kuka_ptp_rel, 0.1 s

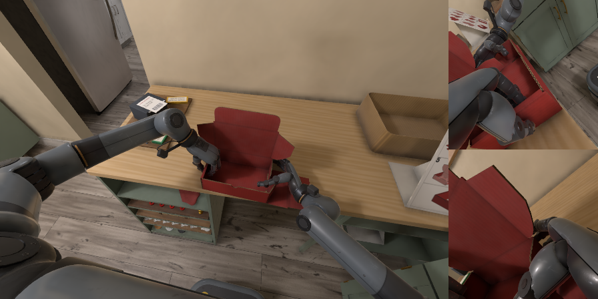R joints 4 42 -43 107 51 1 67, 527 -43 856, 14 98 -16, 99 -14 -2, 96, tips 16 -23 117, 30 115 118, 6 116 119, -19 116 116. L joints 33 59 -47 90 -78 63 106, 481 149 843, 1 0 -100, 5 100 0, 9, tips 17 -30 123, 24 -55 125, 6 -55 125, -13 -40 64. Torso joints 659. Base. Head 12 50. Camera 124 15 1409, 63 13 -77, 21 -98 0

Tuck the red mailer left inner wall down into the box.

L: GRIP(5.2)
L: SET_thumb({thumb_x 0.1, thumb_y -3.5, thumb_z -0.5})
L: SET_index({index_x -0.2, index_y -1.4, index_z -0.8})
L: SET_middle({middle_x 0.0, middle_y 2.0, middle_z -0.4})
